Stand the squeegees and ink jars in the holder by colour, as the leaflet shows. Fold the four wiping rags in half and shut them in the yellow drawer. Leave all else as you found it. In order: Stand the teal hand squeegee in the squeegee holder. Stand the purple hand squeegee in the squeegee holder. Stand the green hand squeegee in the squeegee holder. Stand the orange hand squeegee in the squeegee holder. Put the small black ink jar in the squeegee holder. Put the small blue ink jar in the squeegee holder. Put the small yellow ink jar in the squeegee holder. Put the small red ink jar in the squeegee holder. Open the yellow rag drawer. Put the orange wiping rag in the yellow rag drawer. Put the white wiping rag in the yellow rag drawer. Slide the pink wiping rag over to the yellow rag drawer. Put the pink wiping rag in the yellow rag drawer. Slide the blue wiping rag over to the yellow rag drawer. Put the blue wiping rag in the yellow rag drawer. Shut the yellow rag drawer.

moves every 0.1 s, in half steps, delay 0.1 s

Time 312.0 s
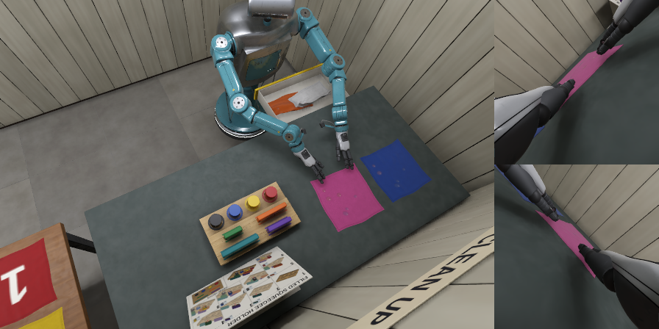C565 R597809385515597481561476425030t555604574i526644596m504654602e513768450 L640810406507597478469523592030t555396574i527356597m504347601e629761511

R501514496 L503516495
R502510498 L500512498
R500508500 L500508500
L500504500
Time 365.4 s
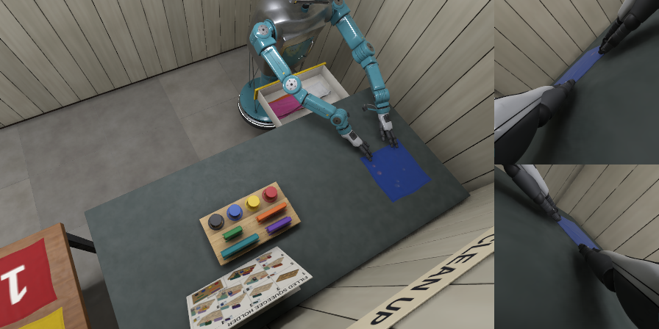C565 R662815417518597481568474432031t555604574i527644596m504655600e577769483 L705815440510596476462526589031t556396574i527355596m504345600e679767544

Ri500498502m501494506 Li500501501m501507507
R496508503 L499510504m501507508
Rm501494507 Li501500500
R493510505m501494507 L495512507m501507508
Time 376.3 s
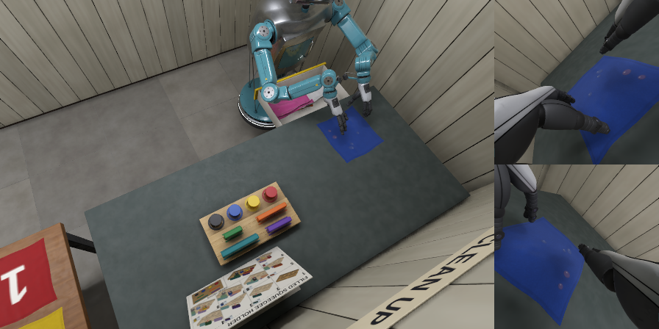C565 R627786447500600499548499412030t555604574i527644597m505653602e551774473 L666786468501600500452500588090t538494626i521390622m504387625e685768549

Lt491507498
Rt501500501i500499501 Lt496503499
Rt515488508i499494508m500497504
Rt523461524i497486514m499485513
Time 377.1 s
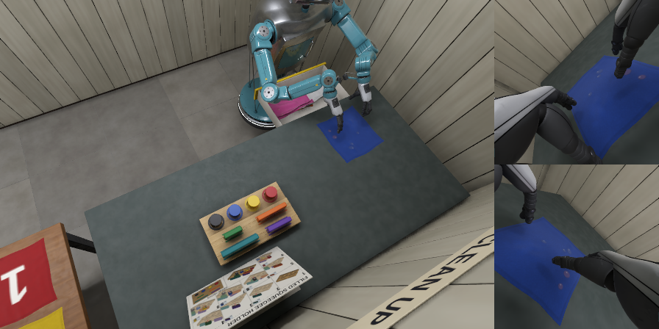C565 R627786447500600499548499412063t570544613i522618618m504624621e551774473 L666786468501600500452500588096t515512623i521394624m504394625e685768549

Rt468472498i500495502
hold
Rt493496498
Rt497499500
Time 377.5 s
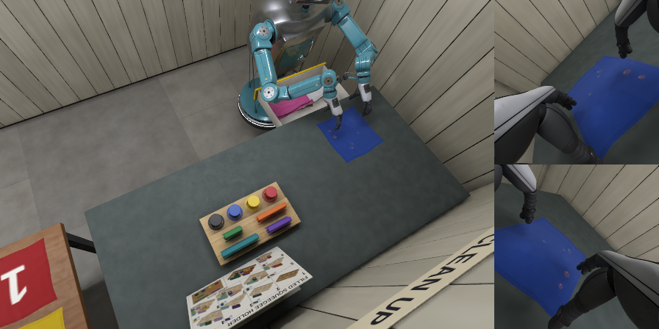C565 R627786447500600499548499412096t518489623i521605624m504606625e551774473 L666786468501600500452500588096t515512623i521394624m504394625e685768549

hold
hold
hold
hold
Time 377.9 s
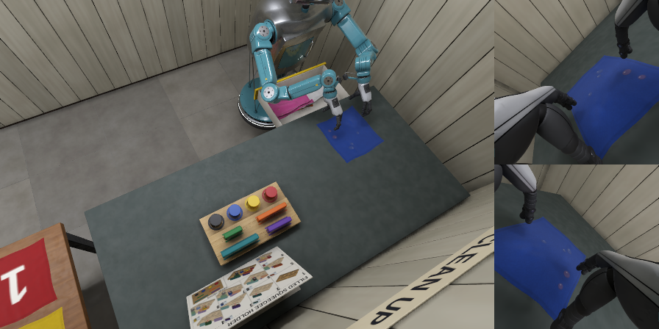C565 R627786447500600499548499412096t515488623i521605625m504606625e551774473 L666786468501600500452500588096t515512623i521394624m504394625e685768549

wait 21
R502500498t500502501i500499500 L502500498t500497501i500503501m500503500
R503502493t500507502i500496501m500498500 L503502495t500494501i500506501
R506504489t500503501i500498501 L504504489500498500500t500495501i500505501m500505500
R508506485t500505501i500499500m500495500 L508506485t500492502i500504501m500501500
R511506480500498498500t500504500i500501499m500495500 L511506482t500497500i500502500m500502500
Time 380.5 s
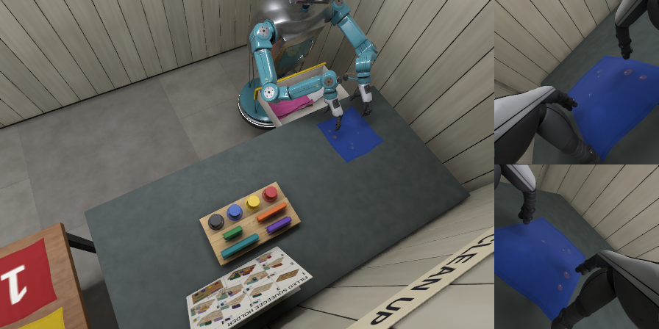C565 R627786446500600499548499412095t515492624i521598626m504605625e552773473 L666787467501600500451500587094t515507624i521400625m504397625e684768549

R515508477t500504500i500501499m500495500 L513508480t500495500i500505500m500505500
R515508477t500503499m500495500 L513508478498498500500
R515508477t500504500i500501498m500495500 L512508476t500497500i500504500m500505500
R514508475500498500500t500505500i500506498m500495500 L512508476t500496500i500504500m500505500
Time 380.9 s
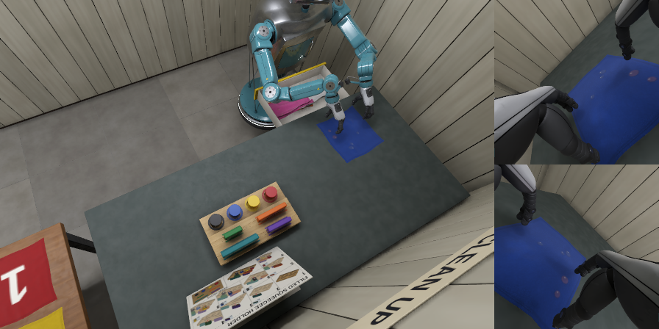C565 R630788441500600499549499413086t516497624i521595627m504599625e553773473 L669788463500600500451500587084t515502625i521404626m504402625e683767547

R514508475t500506500i500508498m500495500 L512508476t500496500i500504500m500505500
R514508475m500495500 L515508477500498500500t500496500i500504500m500505500
R515508477t500505500m500495500 L515508477t500496500i500504500m500505500
R514508475500498498500t499505500m500495500 L512508476498498500500t500496500i500504500m500505500
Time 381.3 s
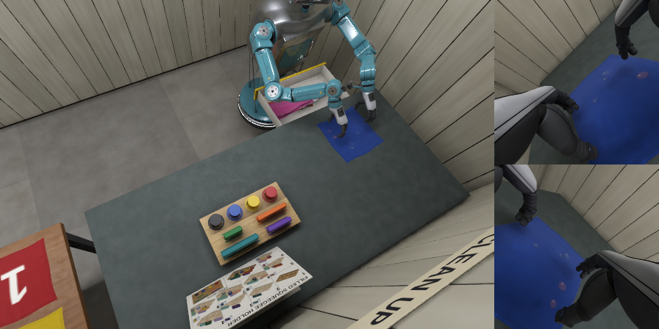C565 R633790436500600499550499413080t516503624i521604625m504593625e556771473 L672790458500600500450500587074t515497625i521409626m504407625e681766545

R514508475t499505500m500495500 L512508476t500496500i500504500m500505500
R515510477t500504500m500495500 L512508476t500496500i500504500m500505500
R515510477t500503500m500495500 L513508478500498500500t500496500i500504500m500505500
R513510478t500507500i500492502m500498500 L511510480i500502500m500501500
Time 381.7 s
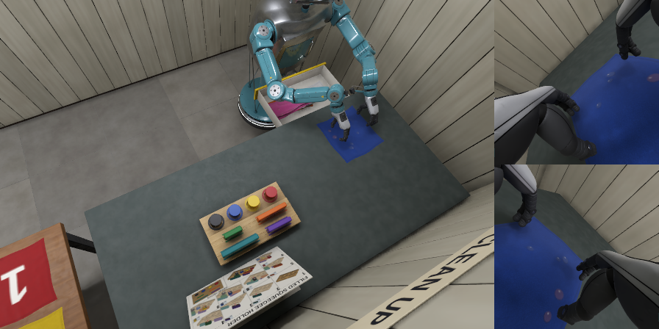C565 R636792431501600499551499414072t515508624i521604625m504587625e559770474 L674792453500600499449501586065t515493625i521414626m505413625e678765543

R511512480t500501500i500496501m500498500 L511514482t500488500i500507500m500504500
R509516482500498500500i500492500 L510518484t500499500i500501500m500501500
R508518485i500490499 L508520487t500492499i500506499m500504499
R508520489 L504520489t500504500i500497500m500499500
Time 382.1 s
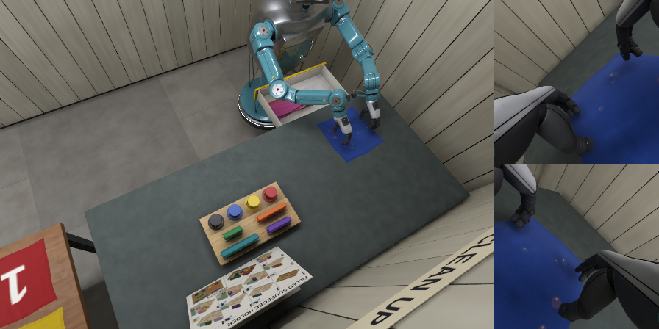C565 R638794426501600499551499414065t515511624i521598626m504584625e562769474 L677795449500600499448501586052t515485625i521419626m505417625e675763541

R507520493i500490500 L505518491t500504500
R503518495t500508500i500497501m500497500e498502500 L503516495
R501516496t501518498i500492501m500494499e496502499 L502514498i500499500
R499512496t500499500i500497500m500501500e496504501 L500512498
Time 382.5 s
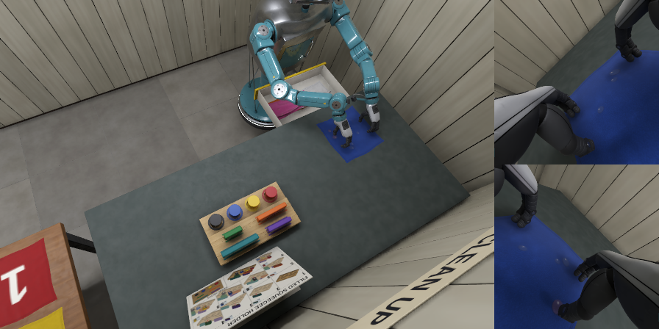C565 R640799424500600499552499414059t515511624i521586626m504583625e563769475 L678799447500600499449501586057t515489625i521417626m505416625e673764540

R500510500m500502500e498504502 L500510498
R500508500 L500506500
hold
L500502500
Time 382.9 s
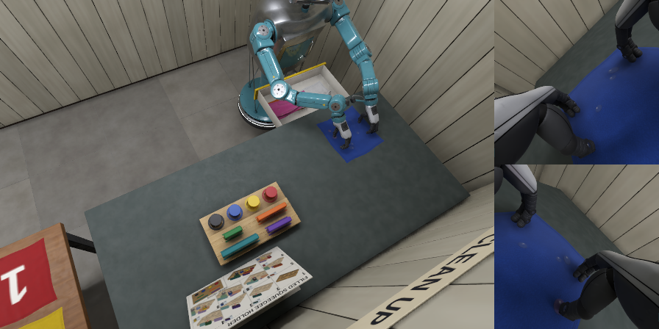C565 R640801424501600499551499414056t515512624i521583626m504583625e562770475 L678801447500600499449501586058t515490625i521417625m505416625e673765540

hold
hold
hold
R500502500 L500504500
R500506500 L500506500
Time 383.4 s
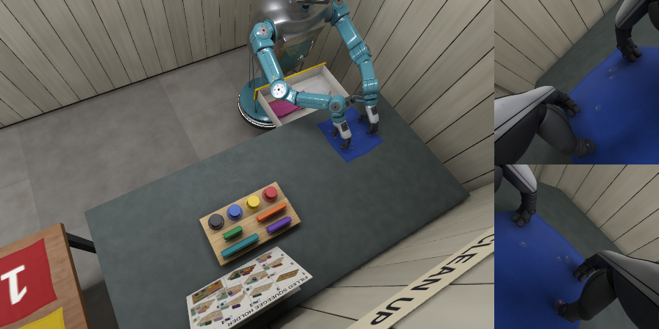C565 R640801424501600499552499414058t515511624i521583626m504583625e562770475 L678801447500600499449501586058t515490625i521417625m505416625e673765540

R500508500 L500508500
R500508500 L500508500
R500510500m500501500
L500510500
Lm499501500
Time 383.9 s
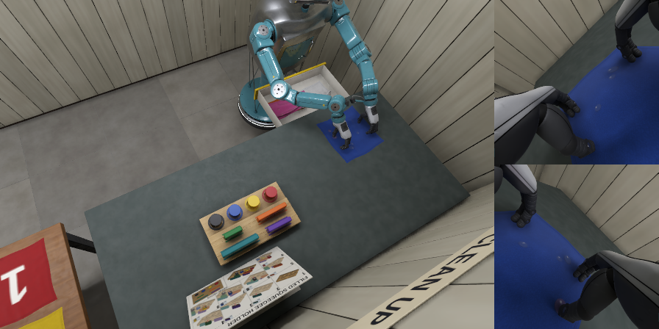C565 R640801424501600499552499414058t515511624i521583626m504583625e562770475 L677801447500600499449501586058t515490624i521417625m504416625e673765540

hold
Rm500501501 L500508500
Rt501499500
R500508500i501500499
hold
R500508500500500500500 Lt501500500
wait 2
R500510500m500502500
Rt501503500i499496500m500498500 Lt501497500i500503500m500503500
Rt500505500i499494501m500495500 L502510500t501495500i500505500m500505500
R500508500
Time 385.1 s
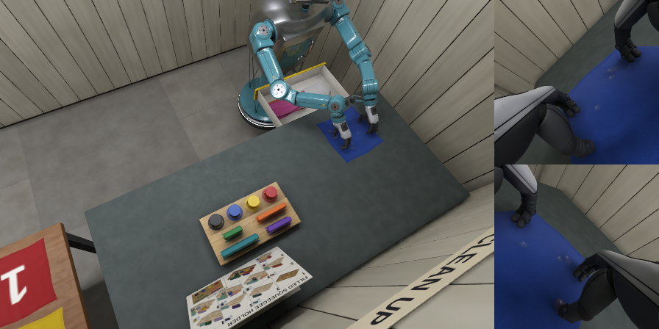C565 R640801424501600499552498414058t515510624i522583625m504583625e562770475 L677801447500600499449501586058t515490624i521417625m504416625e673765540

Rt500505500i500495500 Li500505500m500505500
Ri500495500m500495500 Lt501500500i500505500m500505500
R500510500t501505500i500495500m500495500 Li500505500
Rt501500500i500495500m500495500 L502508500i500505500m500505500
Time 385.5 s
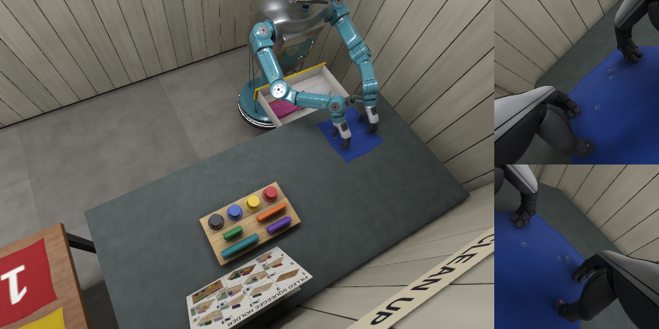C565 R640801424501600499552498414052t514511624i521576625m504580625e562770475 L678801447500600499449501586054t515490624i521422626m504420625e673765540

Ri500495500m500499500 L500508502t500499500i500506500m500505500
Ri500495500 Lm500505500
Ri500495500 L500510502i500506500m500505500
Ri500495500 Li500507499m500505500
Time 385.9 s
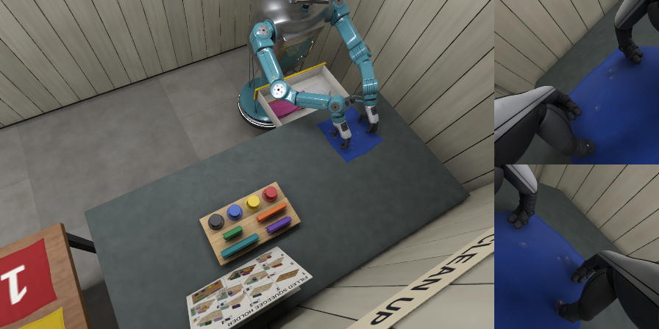C565 R640801424501600499552498414049t514511624i521570625m504580626e562770475 L678801447500600499449501586050t515490624i521425626m504425625e673765540

Ri500495500 Lm500505500
Ri500495500 Li500502499m500505500
Ri500494500 Lm500505500
Ri500493500 Lt500498500i500499500m500501500
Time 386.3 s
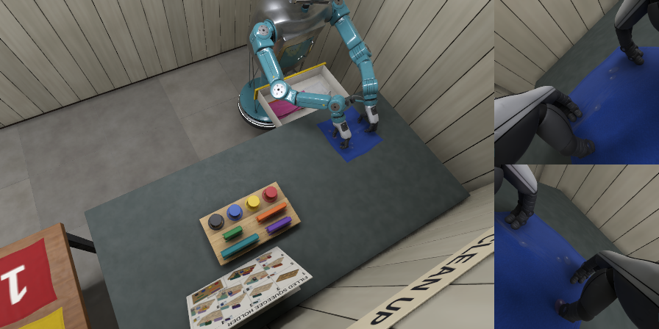C565 R640801424501600499552498414047t514511624i521565626m504580625e562770475 L678801447500600499449501586046t515490624i521430625m504428626e673765540

Rt501503500i500497499 Lt501487499i500508499m500504498
Rt501514499i500491497m500495499 Lt502476497i499515497m501507497
Rt502525496i500484494m500491498 Lt503467494i499519495m501511497
Rt502532493i499480492m500489497 L504508497t503469493i499515495m500509498
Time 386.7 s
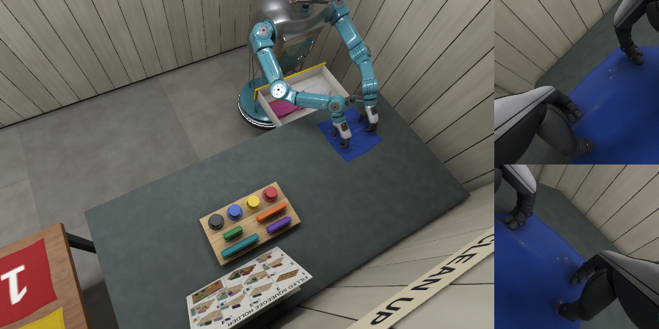C565 R640801424502600499552498414043t515513624i521562626m504578625e562770475 L677801447500600499449501586037t515486624i521436624m504432624e673765540

Rt502529493i499485494m500491498 Lt502478494i500512497m500509499
Rt502520495i499490497m500492499 L500504498i500509498m500508499
Rt501514496i500491498m500493499 L500506502t501489496i500510497m500508499
R500508498t501515495i500489496m500494499 L500508500t501487495i500512496m500507499
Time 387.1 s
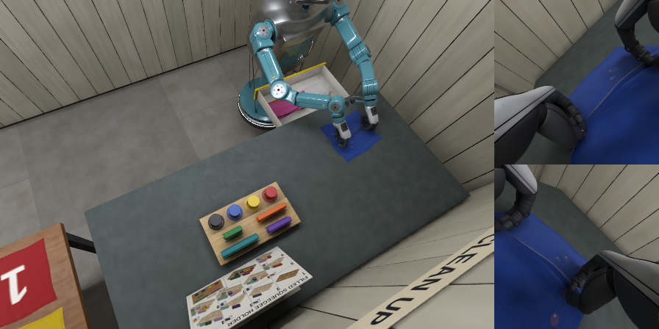C565 R640802424501600499552499414007t516535621i520547621m504566623e562771475 L678802447500600499448501586002t517462620i520447622m504443622e673765540

Rt502517494i499487496m500494500 L500508500500500500500t501485495i499513496m500506500
Rt502517494i498486495m501494500 Lt501485494i499514495m500505499
Rt503518494i500485494m501495500 Lt500482493i498515494m500505499
Rt503519493i499483491m500495499 Lt501481493i499516494m500505499
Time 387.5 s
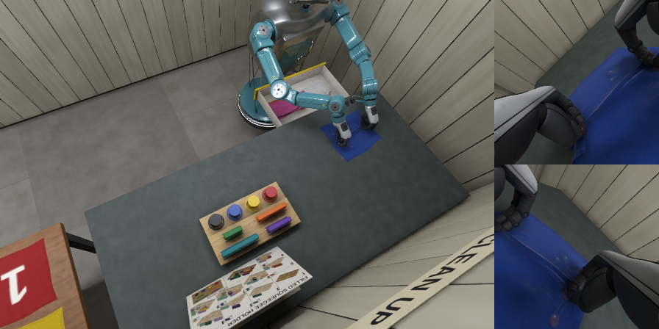C565 R640802424501600499552498414000t514538621i520545623m504559622e562771475 L678802447501600498449502586000t517462621i520448623m504450622e673766540

Rm500495499 Li499517494
Rt505519492m500495499 Lt502480492i501518493m501506498
Lt501478491i497518492m501505498
Rt505519492 Li496518492m501505499
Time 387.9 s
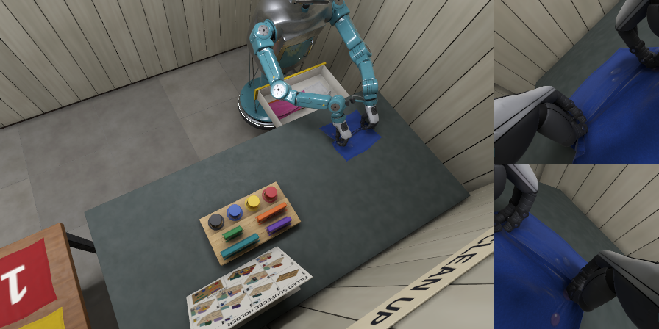C565 R640802424501600499552498414000t513539621i520544623m505555622e562771475 L678801447501600498448502586000t518463622i523449625m504454622e673766540

Li498519492m500505498
Lt501477490i498520491
Rm500496499 Lt501475490m500506497
Li498520491
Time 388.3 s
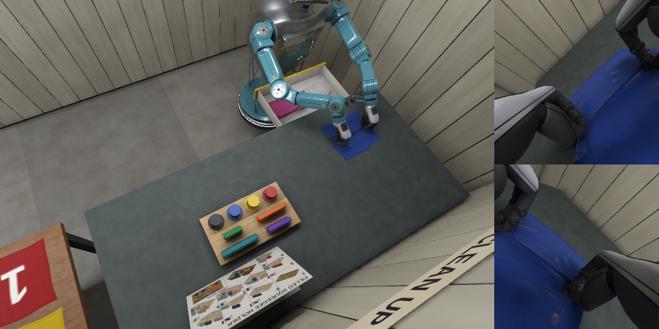C565 R640802424501600499552498414000t513539621i520544623m505555622e562771475 L678801446501600498449502586000t517464623i521450625m504455623e673765540

Rt505520492
Lt502474489i498521490m501506497
Lt502472488
Lm500506497
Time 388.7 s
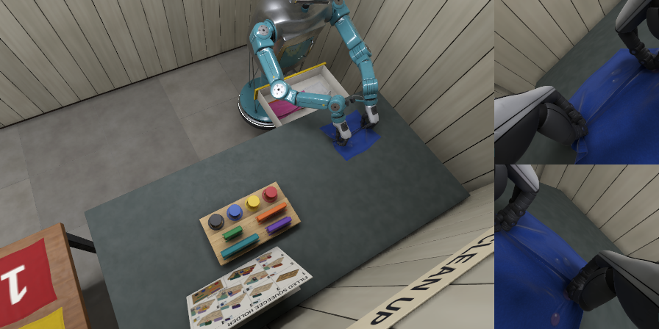C565 R640802424501600499552498414000t513540622i520544623m505554622e562771475 L678801446501600498449502586000t517465624i521451625m505455623e673765540

Rm500496499
hold
R498506498
R498504498 L500512502
R497500496t505520491 L500508502
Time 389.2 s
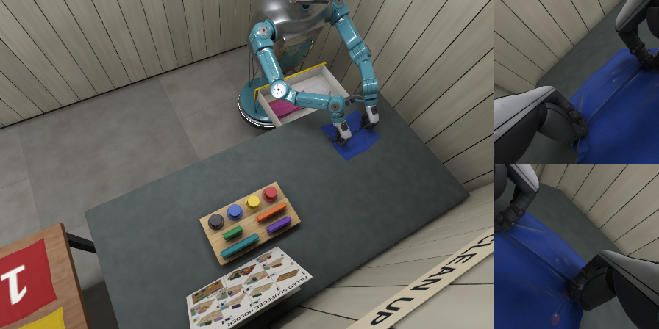C565 R640802424501600499552498414000t512540622i520545623m504554623e562771475 L678801446501600498449502586000t517465624i521451625m506455623e673765540

R498494498 L500502500
R500488498 L498496500
R500482500 L498490502
R500480502t506519492m500496498 L498482500
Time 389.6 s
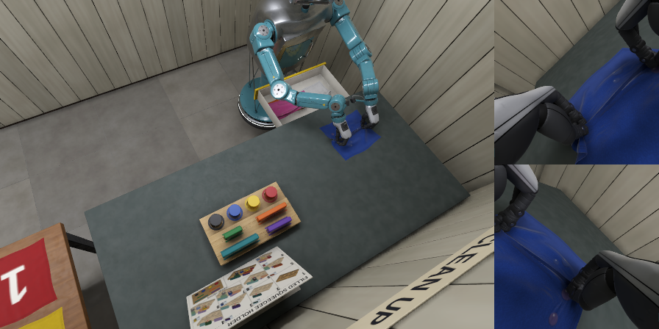C565 R640800424501600499552499414000t512541621i520544623m504554623e562770475 L678800446500600499448501586000t517464624i521451625m506455623e673765540

R500478500 L500476500
R500474500 L498472500
R500468502 L500468500
R500464502 L498464500
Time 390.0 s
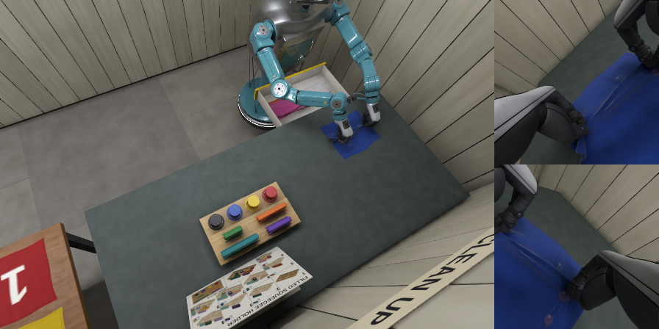C565 R640795424501600499552499414000t511541621i520544623m504554623e563768474 L677796447500600499448501586000t517464624i521451625m506455623e673763540

R498462502 L498460502
R498458502 L498458502
R498456502 L500458502
R499458504 L498456502
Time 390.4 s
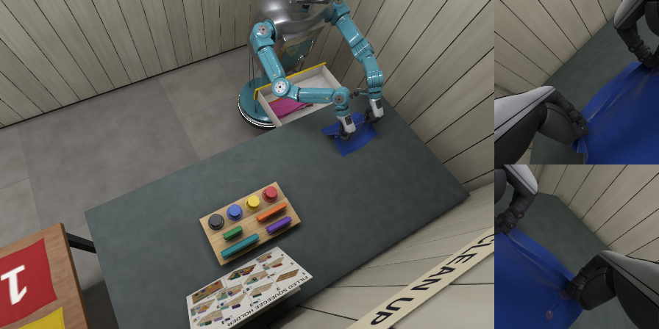C565 R640787425501600499551499414000t511541621i520544623m504554623e564764474 L677787447500600499448501586000t517464624i521451625m506455623e673759539

R499456504 L497456505
R497454509 L495454507
R496452513 L496454511
R492452515 L494452515
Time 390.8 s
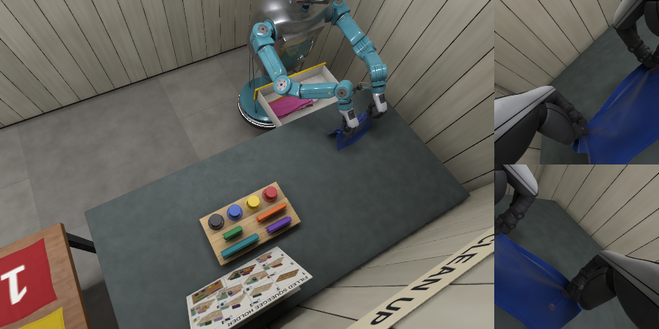C565 R639777426501600499551499414000t511541621i520544623m504554623e565759473 L677778448500600499448501586000t517464624i521451625m506455623e674754538

R493452517 L493452517
R492458515 L493456517
R496466513 L494466515
R497478509 L497478509
